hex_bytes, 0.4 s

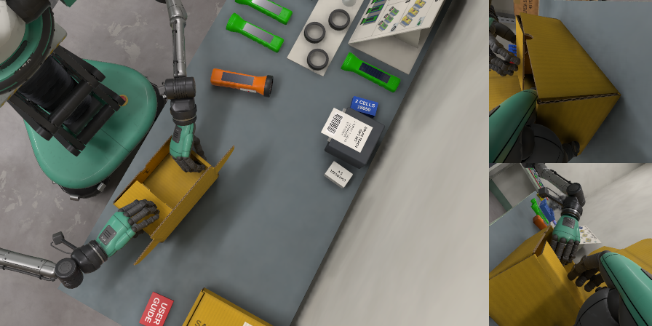R -252 1260 77, 59 78 21, 39 -51 77, 64, tips 15 8 124, 21 88 125, 4 87 125, -13 86 121, -27 85 110. L -119 1307 235, 54 75 -37, 61 -5 79, 3, tips 11 -38 123, 20 -56 123, 5 -57 123, -13 -57 121, -27 -57 109. Base. Camera 1339, 0 99 17, 100 0 0

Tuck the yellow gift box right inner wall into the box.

87F77F8E7C7F5E474D7348078357FE7FD7D27FE8017D67FF8007E98007FF7EC801800800800800800800FEF800800800800800800800800800800800800800800800800800800
